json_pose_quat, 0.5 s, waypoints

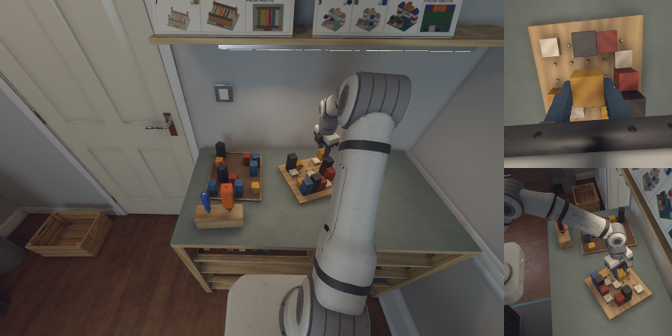R 655 -163 185, 5 -16 -99, -95 -32 0, 36. Base. Camera 4 151 755, 69 1 -72, 1 -100 0
{"arm": {"position": [0.655, -0.163, 0.185], "rotation": [0.049, 0.811, -0.579, 0.069], "gripper": 0.036}, "base": [0.000, 0.000, 0.000]}

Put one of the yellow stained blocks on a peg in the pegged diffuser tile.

{"arm": {"position": [0.661, -0.175, 0.109], "gripper": 0.028}}
